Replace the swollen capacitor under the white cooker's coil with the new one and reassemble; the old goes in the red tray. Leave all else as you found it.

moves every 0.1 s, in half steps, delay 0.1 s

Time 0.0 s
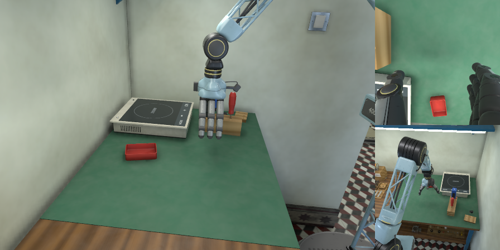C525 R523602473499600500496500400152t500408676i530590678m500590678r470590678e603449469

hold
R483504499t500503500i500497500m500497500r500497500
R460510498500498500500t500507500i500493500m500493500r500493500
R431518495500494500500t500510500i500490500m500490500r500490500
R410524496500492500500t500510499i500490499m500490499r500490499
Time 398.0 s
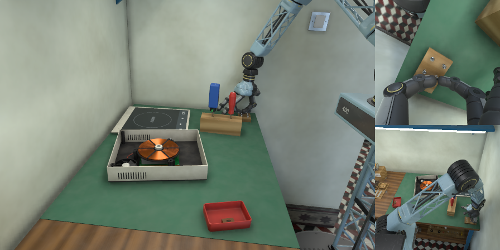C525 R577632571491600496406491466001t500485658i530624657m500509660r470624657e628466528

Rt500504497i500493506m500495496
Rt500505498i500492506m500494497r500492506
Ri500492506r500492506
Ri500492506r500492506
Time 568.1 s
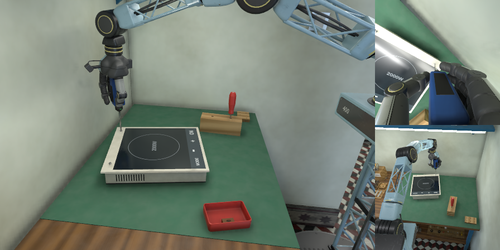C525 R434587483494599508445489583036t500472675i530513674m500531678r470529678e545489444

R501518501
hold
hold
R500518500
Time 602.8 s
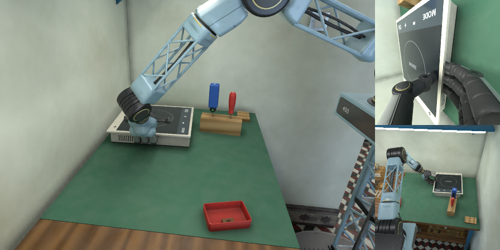C525 R465620487505570571495572430004t500487674i530514679m500515678r470515678e544491427

R494500554
R496500555497504500500
R496500552
R496500547497502500500
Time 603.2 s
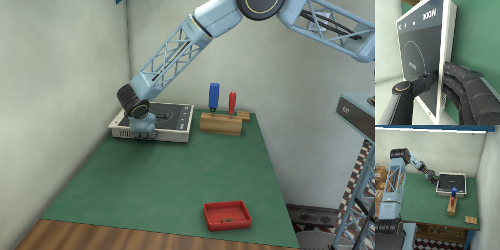C525 R463620497507570571493572431004t500487674i530514679m500515678r470515678e543494432

R496500541497502500500
R498500534497502500500
R500500530497502500500
R500500524
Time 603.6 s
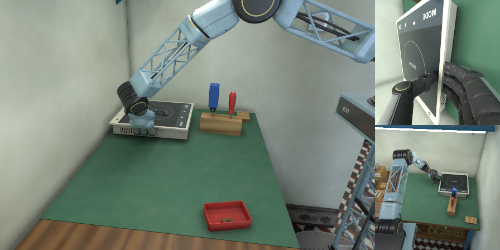C525 R463620503508570571492572431004t500487674i530514678m500515678r470515678e542495436

R500500518
R501500513
hold
hold
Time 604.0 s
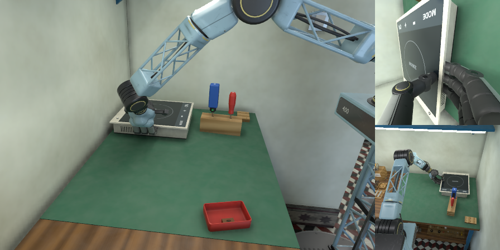C525 R462620504508570571492572431004t500487674i530514678m500514678r470515678e542496436

hold
Rt500513495m500483492
R500500500500500500500
hold
hold
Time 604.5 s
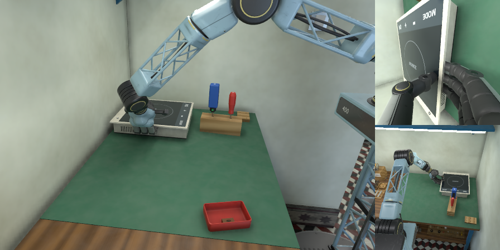C525 R462621505508569572492573432004t500487674i530514678m500514678r470515678e542496436

hold
Rt500511496i500484493m500485494r500486494
R501498501t500505499i500493498m500494498r500494498
R501500501494500500500t500499500i500501500m500501500r500501500
R501500501
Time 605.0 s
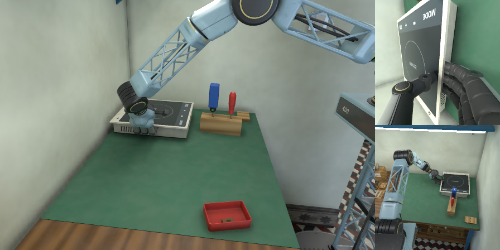C525 R462620505508569572492572431006t500486674i530515679m500515679r470516678e542496436

Rt500499500i500500499
Rt500498500i500500499m500500499r500500499
Rt500497500i500501499m500501499r500502499
Rt500492501i500506499m500506499r500506499
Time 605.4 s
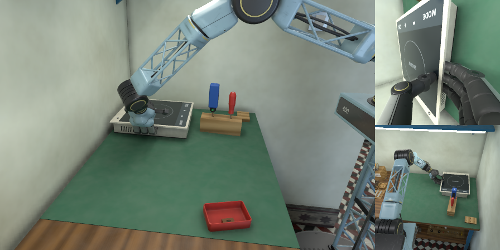C525 R462620505508570571492571430009t500485673i530517679m500517678r470518678e542496437

Rt500487502i500510499m500510499r500509500
Rt500485502m500508499r500507500
Rt500492501i500504500m500504500r500503500
Rt500498501m500500501
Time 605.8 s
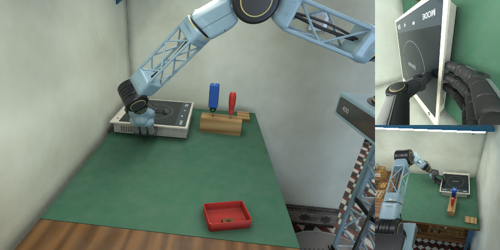C525 R462621505508570571492571430030t500472675i530526678m500525677r470525678e542496437

Rr500499501
Ri500499500
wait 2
R501498499
hold
R500500497
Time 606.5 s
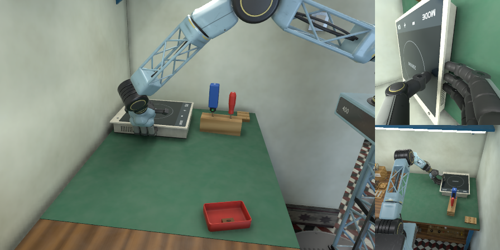C525 R463620505508570571492571430029t500473676i530525678m500525678r470525678e542495437

hold
R499498496t500499500i500501500m500501500r500501500
R498492480t500498500i500502500m500502500r500502500
R497482457497500500500
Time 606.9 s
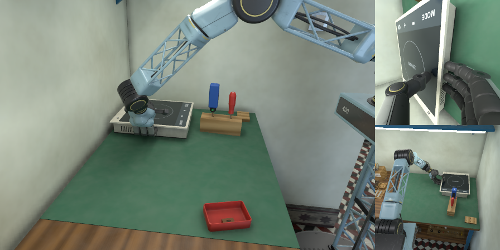C525 R462620501508571570492571430031t500472676i530526678m500526678r470526678e542495436

R496458447493498501500t500499500
R497430452487496501500
R513428445482494500500t500496500i500504500m500504500r500504500
R531444429477494502500t500493500i500507500m500507500r500507500
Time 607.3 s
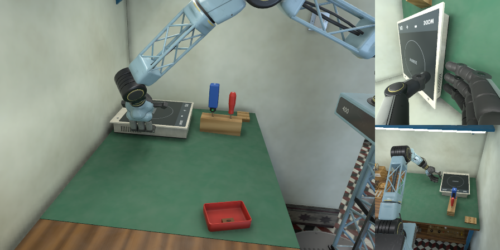C525 R463608491505576564494564424033t500471676i530527678m500527678r470527679e548482435

R547470415479494503500t500490500i500510500m500510500r500510500
R560494408480494502500t500488500i500511500m500511500r500511500
R567510404480494499500t500488500i500512500m500512500r500512500
R567512404480494499500t500488500i500512500m500512500r500512500
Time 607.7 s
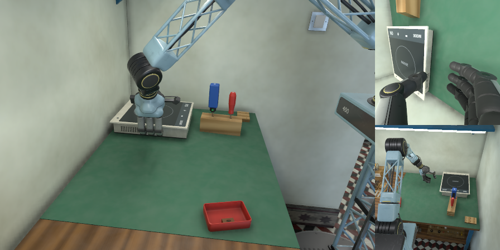C525 R474605471501585552497552415057t500459676i530540678m500539679r470539679e557466432

R567512404480494499500t500487500i500512500m500512500r500512500
R569512406480494499500t500487500i500512500m500512500r500512500
R569514406479494497500t500487500i500511500m500512500r500512500
R567514407479496497500t500487500i500511500m500512500r500512500
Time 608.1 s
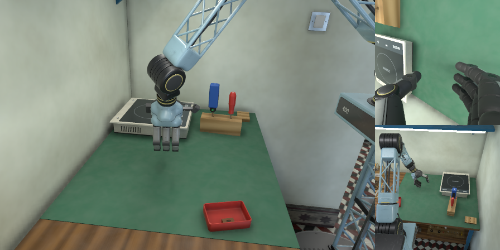C525 R489608450498592540502540408086t500445676i530554678m500554679r470554679e565456429

R566514406480496499500t500488500i500511500m500511499r500511499
R566514406480494499500
R566512406480494496500
R566512406480494496500
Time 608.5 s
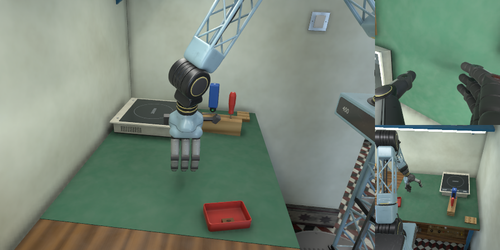C525 R505611426498597525506525403107t500434676i530564678m500564678r470564678e571450427

R566514406479494497500
R567514404479494497500
R567514407479494497500
R567514407480494496500
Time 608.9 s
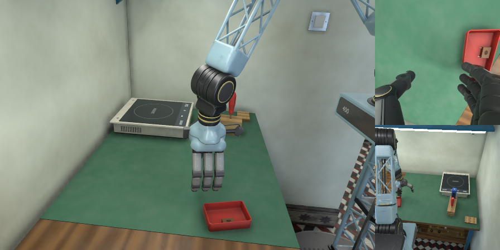C525 R518614408498599513511513401108t500433676i530564678m500565678r470564678e574447425

R560512414482494495500
R551510425483494496500
R538510444487496498500
R527506462490498498500
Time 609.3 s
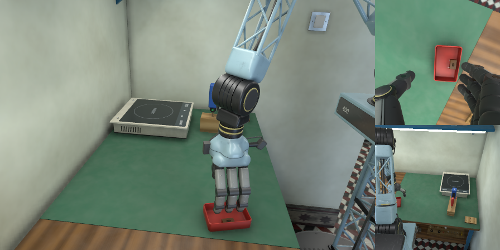C525 R530616390499600501515501401108t500433676i530564678m500565678r470564678e575446424

R514504479
R505502493
R501500499
hold
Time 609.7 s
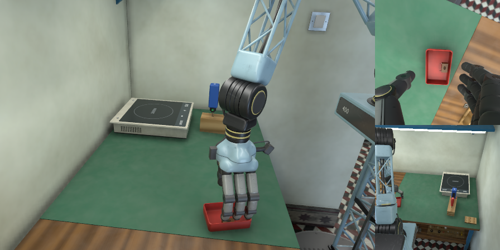C525 R531617388500600500515500401108t500433676i530564678m500565678r470564678e575446424

hold
hold
R500502500
R499502501
R499502501
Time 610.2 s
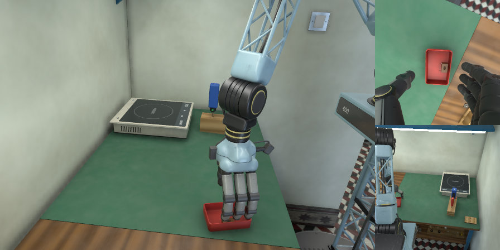C525 R531617388500600499515500401108t500433676i530564678m500565678r470564678e575446424

hold
hold
R500522497
R499544496
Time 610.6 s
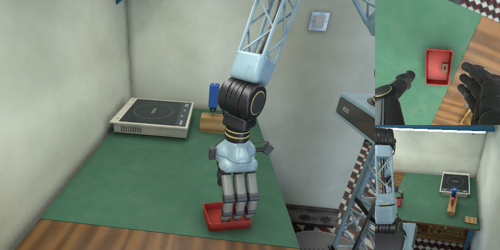C525 R531620388500600499515499401108t500433676i530564678m500565678r470564678e574447423

R499552496
R500546497
R501538499
R500532500
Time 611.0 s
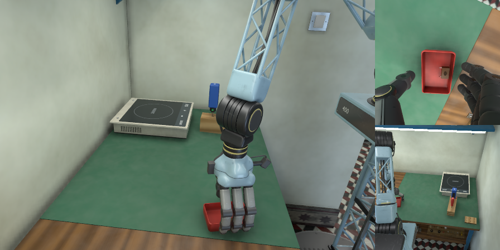C525 R531630388500600500515500401108t500433676i530564678m500565678r470564678e567454419

R500518500
hold
hold
hold
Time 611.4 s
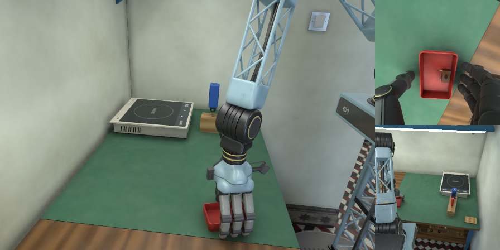C525 R531631388500600500515500401108t500433676i530564678m500565678r470564678e566456418

hold
Rt500505500i500497500m500496500r500496500
Rt500508500i500493500m500492500r500492500
Rt500511500i500490500m500489500r500489500
Rt500509500i500489500m500488500r500489500
Ri500489500m500489500r500489500
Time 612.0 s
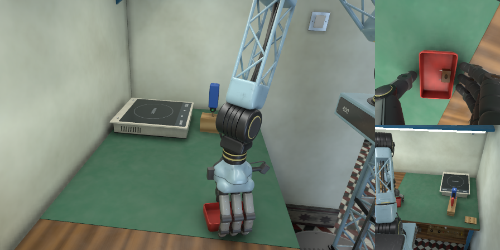C525 R531631388500600500515500401088t500443676i530555678m500554678r470554678e566456418

Rt500505499i500495500m500495500r500495500
Rt500505499i500495500m500495500r500495500
Rt500507500i500496500r500497500
Rt500501500i500498500
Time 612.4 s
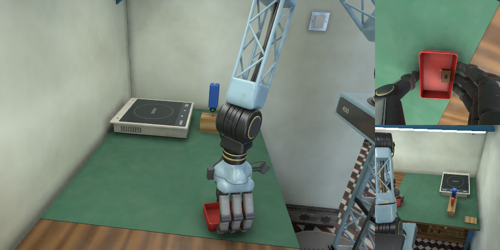C525 R531631388500600500515500401077t500447676i530548678m500548678r470548678e566456418

Rt500504500i500497500m500497500r500497500
Rt500504500m500496500
Rt500506500i500496500m500495500r500496500
Rr500496500
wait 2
R497476506
R489452512
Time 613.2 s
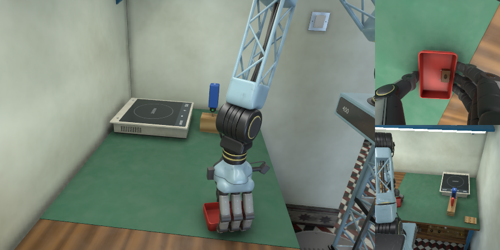C525 R531631388500600500515500401076t500447676i530547678m500547678r470546678e567455419

R474444531
R458454549
R441474564
R432492577
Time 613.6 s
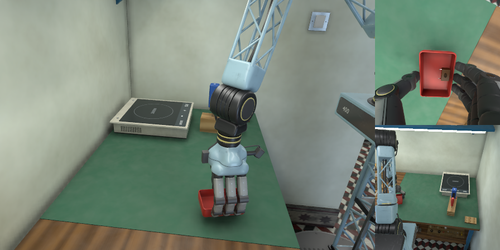C525 R522620398499600500515500401076t500447676i530547678m500547678r470546678e570450431

R429500583
R428500581501502499500
R429500580
R428500581
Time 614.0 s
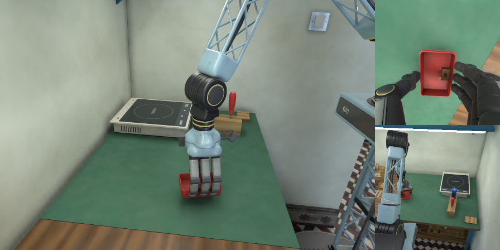C525 R508620413501600500514500401076t500447676i530547678m500547678r470546678e566456445

R429500583
R429498583
R429500580
R429500580
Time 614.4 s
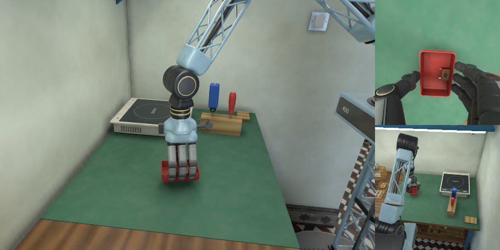C525 R493620431501600500514500401076t500447676i530547678m500547678r470546678e563463457

R428500581
R428500581
R428500581
R429498580
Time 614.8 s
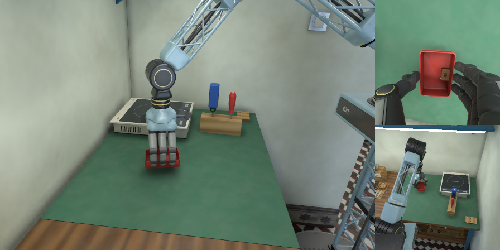C525 R477620449501600500515500401076t500447676i530547678m500547678r470546678e559473467

R431500579
R435502575
R447514561
R462524545
